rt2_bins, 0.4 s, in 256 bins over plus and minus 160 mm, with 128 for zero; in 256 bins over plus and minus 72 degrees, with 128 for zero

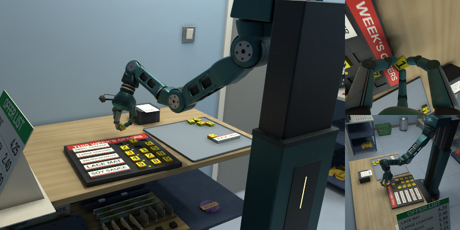R 602 197 856, 28 1 -96, 64 -75 18, 27, tips 0 -24 152, 17 10 151, -19 11 151. Base. Camera -674 781 1377, 79 -52 -32, -54 -84 5

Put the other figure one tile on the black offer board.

0 78 156 118 128 151 107 234 128 128 128 128 129 128 128 127 128 128 128 128
